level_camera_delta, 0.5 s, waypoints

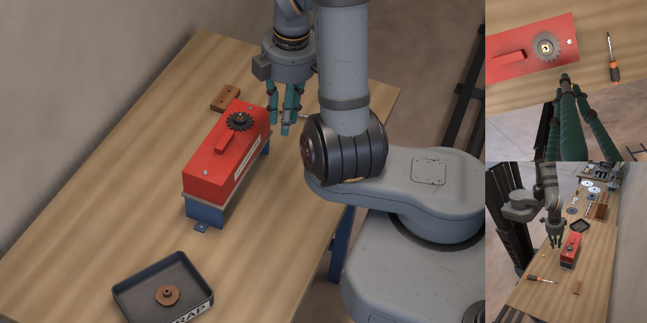R 84 903 923, -1 100 0, -6 0 100, 28. Base. Camera 1059, 0 74 67, 100 0 0

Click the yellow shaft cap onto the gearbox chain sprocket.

R590595477500498499500 B500500500
